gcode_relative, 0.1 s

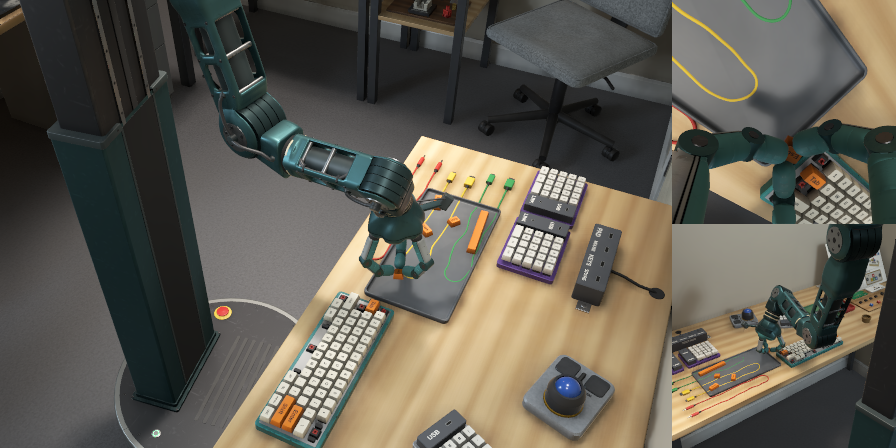R 446 -71 858, 13 -8 -99, 11 -99 10, 11, tips 0 -6 135, 15 8 137, -16 9 137. Base. Camera 602 -924 1784, -22 69 -69, 95 30 0

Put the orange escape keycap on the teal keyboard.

G91 G1 X1.0 Y-5.4 Z2.7 A-4.2 B-2.3 C9.8 S0.0
